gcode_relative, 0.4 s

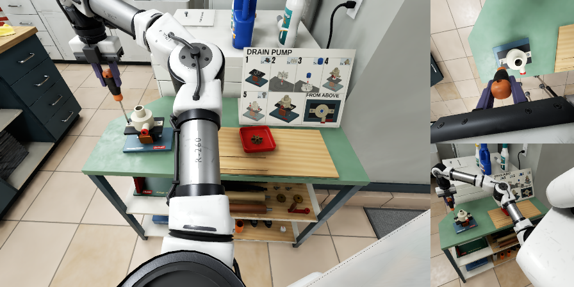R 858 37 268, -1 2 -100, -39 -92 -2, 31. Base. Head -24 48. Camera 241 -32 590, 61 -27 -74, -40 -92 0

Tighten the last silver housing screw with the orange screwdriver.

G91 G1 X3.9 Y2.4 Z-0.1 A-0.5 B0.4 C-50.9 S21.5
